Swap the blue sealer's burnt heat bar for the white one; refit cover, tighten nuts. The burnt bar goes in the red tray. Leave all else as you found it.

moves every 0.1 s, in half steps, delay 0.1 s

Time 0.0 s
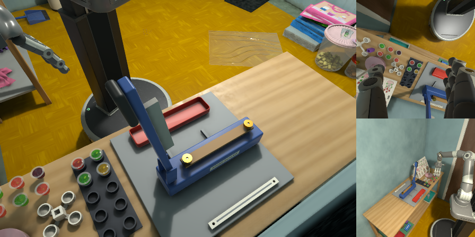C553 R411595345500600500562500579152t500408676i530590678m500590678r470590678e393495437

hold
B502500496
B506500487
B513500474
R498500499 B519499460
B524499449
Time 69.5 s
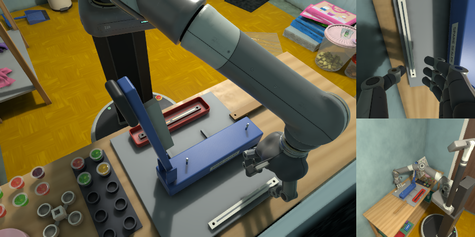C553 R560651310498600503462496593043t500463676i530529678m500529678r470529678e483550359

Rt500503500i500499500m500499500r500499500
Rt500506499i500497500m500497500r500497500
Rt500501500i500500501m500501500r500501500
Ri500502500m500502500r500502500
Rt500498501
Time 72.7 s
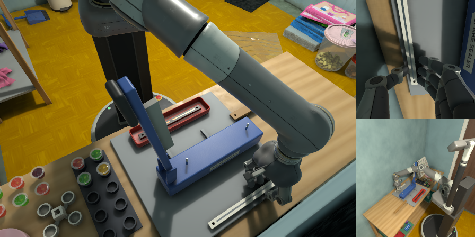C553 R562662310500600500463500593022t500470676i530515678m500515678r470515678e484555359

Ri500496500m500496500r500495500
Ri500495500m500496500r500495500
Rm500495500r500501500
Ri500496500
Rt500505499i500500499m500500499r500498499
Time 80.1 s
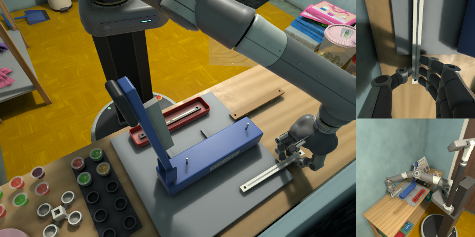C553 R590662332499600504452496587013t500481676i530517678m500517678r470518678e507563372

R500448500
R499434502t500517493m500489496r500492497
R494416501t500519492i500490496m500488496r500491497
R488406504t500521491i500489496m500487495r500490496e478440498
R467410512500498500500e454426488
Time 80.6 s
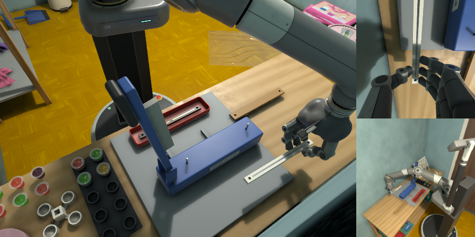C553 R590645333499600503452497587012t500481676i530517678m500517678r470518678e505552371

R442426521e432414484
R421454529501498503500e417420482
R410480536501498503500e413432481
R406496538502498501500e411438488
R401498538e414444494
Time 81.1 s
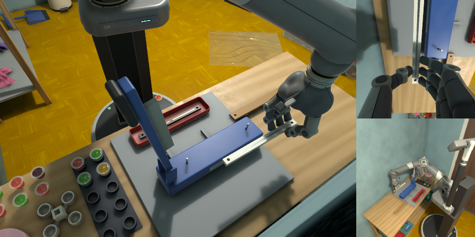C553 R574631339499600502450497587012t500482676i530517678m500517678r470517677e485531367

R404498537502498501500
R411500534
R423502530
R433504525
R447508521
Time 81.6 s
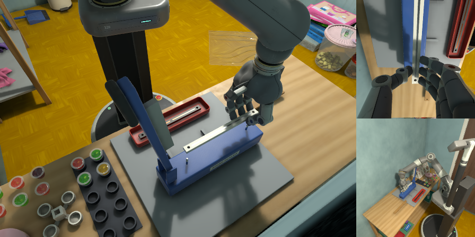C553 R547631349499600503449497586012t500482676i530517678m500517678r470517677e464517367

R462512516
R479516508
R493516503
R500510500
hold
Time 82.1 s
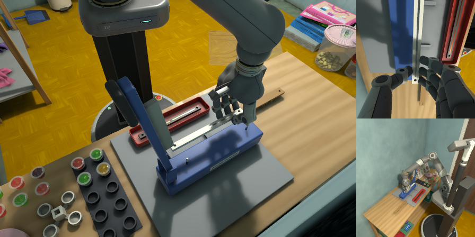C553 R540635352499600503449497586012t500482676i530517678m500517678r470517677e458515368

hold
hold
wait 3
R516504489499498502500
R531508479
R537512478498498503500
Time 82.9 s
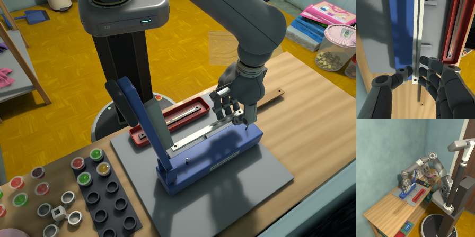C553 R541635351498600503449497586012t500482676i530517678m500517678r470517677e460516367

R529514480
R516514489
R505514496
R500508500m500486495
R500502500
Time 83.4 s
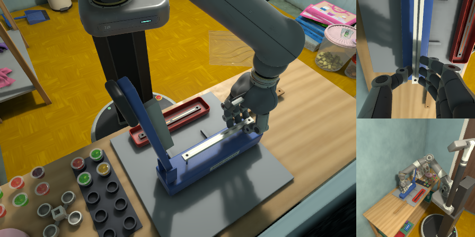C553 R548639347497600502448496585012t500482676i530517678m500517678r470517677e466521365

hold
hold
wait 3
R500500500
R502504501
hold
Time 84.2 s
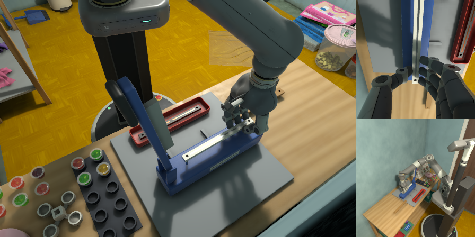C553 R548640347497600502448497585012t500482676i530517678m500517678r470517677e466521365

R501502498
R499502497
R498502499
R497500501
R496500502
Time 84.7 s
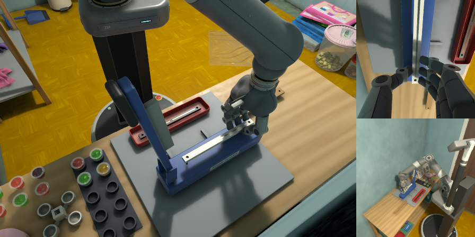C553 R548641346497600502448497585012t500482676i530517678m500517678r470517677e467522365

hold
R501502503
R502504501t500520492m500485494e500508496
R502506501
R500506500
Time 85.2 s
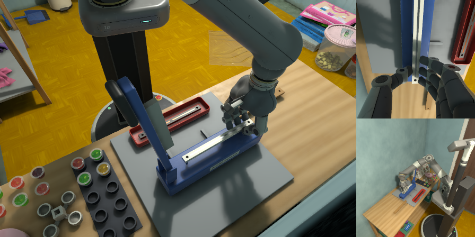C553 R548642347497600502448497585012t500481676i530517678m500517678r470517677e467523365

R501508498
R499508497
R497508498
hold
R499502502
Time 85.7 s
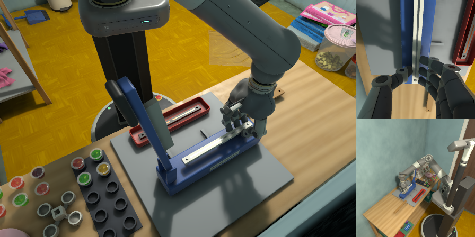C553 R548644346497600502448496585012t500481676i530517678m500517678r470517677e467524364

R499502502
R501502503
hold
R502500501
R503500499
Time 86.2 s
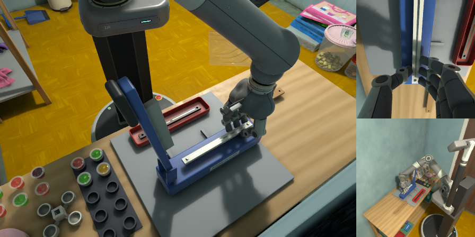C553 R548644347497600502448497585012t500481676i530517678m500517678r470517677e467524364

R501502498
hold
R498504499
R497504501
R499506502
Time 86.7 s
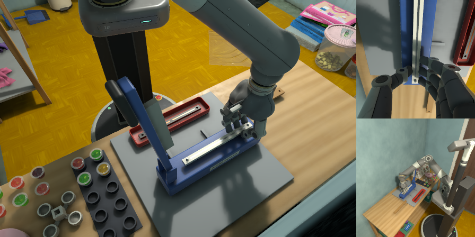C553 R548645347497600502448497585012t500481676i530517678m500517678r470517677e467525364

R500506500
R500506500
hold
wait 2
R500500500t500510496i500494498m500492497r500496499
Rt500499500i500499500m500499500r500499500
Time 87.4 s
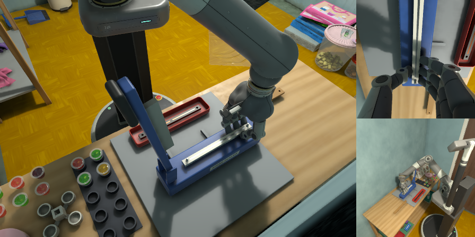C553 R548647347497600502448497585012t500481676i530517678m500517678r470517677e468526363

Rt500498500i500502500m500501500r500502500
Rt500498500i500503500m500503500r500503500
Rt500497500i500504500m500504500r500504500
Rt500492500i500508500m500508500r500508500
Rt500484499i500513499m500513500r500513500
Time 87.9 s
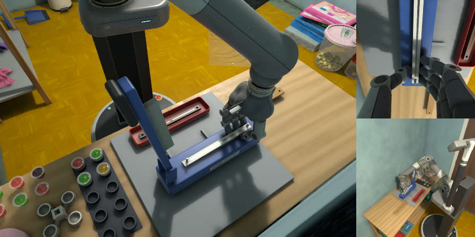C553 R548647347497600502448497585018t500478676i530520679m500520678r470520678e468526363

Rt500483499r500510500
hold
Rt500497500
R500492500t500502500
R500478500
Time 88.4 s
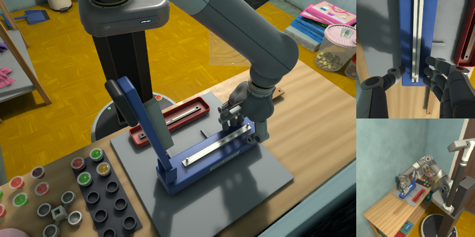C553 R548647347497600502448497585047t500462675i530532678m500532678r470532678e468526363

R503462507
R509450520
R521454541
R535474569
R545490587e533490516
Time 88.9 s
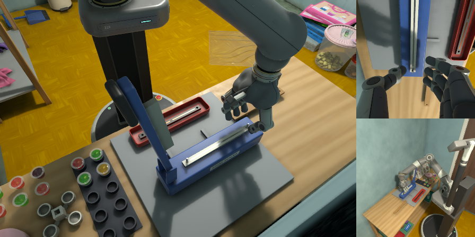C553 R550637351497600502448497585045t500464675i530533678m500532678r470532678e468519367

R549496592
R546500589499498497500
R544504588
R539514578
R530532558501500498500
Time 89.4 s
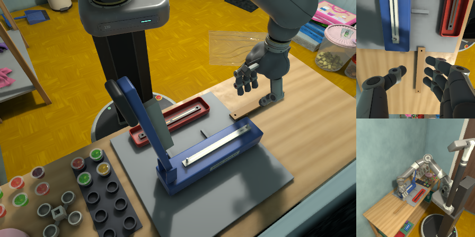C553 R563636375498600501447498585045t500464675i530533678m500532678r470532678e478517372

R518546535
R506548513
R501540503
R500528500e505522489
R498518499
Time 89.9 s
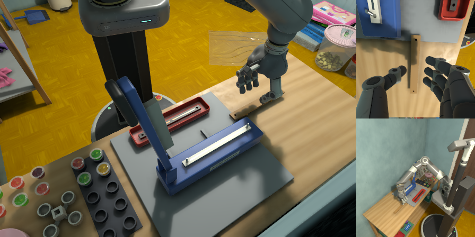C553 R567647384498600502447498585045t500464675i530533678m500533678r470532678e487523372

hold
hold
R500500500
hold
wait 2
R514512508
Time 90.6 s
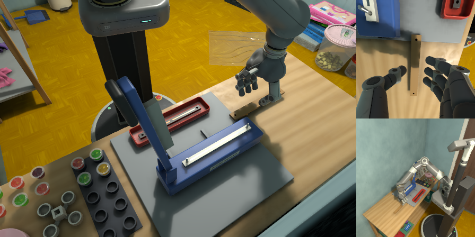C553 R567649384499600502447498585045t500465675i530533678m500533678r470532678e487525371

R528526515
R532538520
R531542519498500499500
R518542513
R510536506
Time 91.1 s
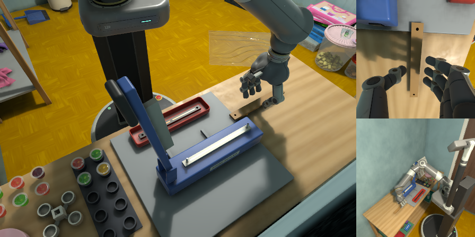C553 R573656388498600502447498585045t500465675i530533678m500533678r470532678e495531373

R503526502
R500516500
R498508499
hold
hold
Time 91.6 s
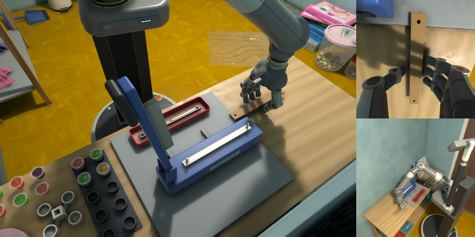C553 R575663389499600501447498585045t500465675i530533678m500533678r470532678e498535372

hold
Rt500508500i500492500m500491500r500493500
Rt500511500i500489500m500489500r500490500
Rt500504500i500498500m500499499r500499500
Rt500504499i500498500m500498499r500498500
Rt500508498i500496499m500495499r500496499
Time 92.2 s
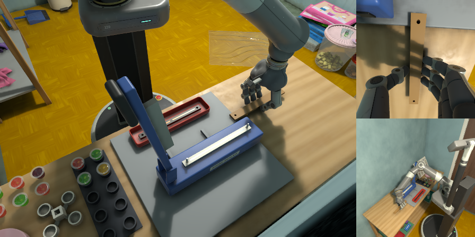C553 R575663389499600501447499585030t500472675i530525678m500525678r470525678e497535372

Rt500513496i500492498m500491498r500492498
Rt500498501i500496500m500501501r500496501
Rt500502500i500499500m500499500r500499500
Rt500507498i500497499m500497499r500497499
Rt500513496i500495498m500495498r500496498
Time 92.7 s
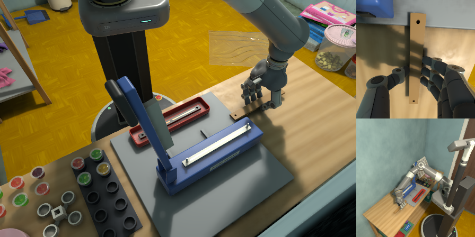C553 R575663389499600501447499585028t500473675i530524678m500524678r470524678e497535372

R500498500
R500490500t500512496i500493498m500494498r500494498
R500480500
R500472500
R500458500
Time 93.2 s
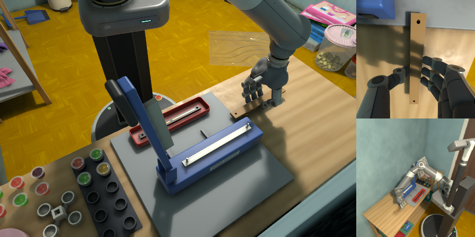C553 R575660389499600501447499585026t500475675i530524678m500524677r470524677e497534373

R500442500e480472502
R495426497e472462504
R487412490
R473414476
R452434456
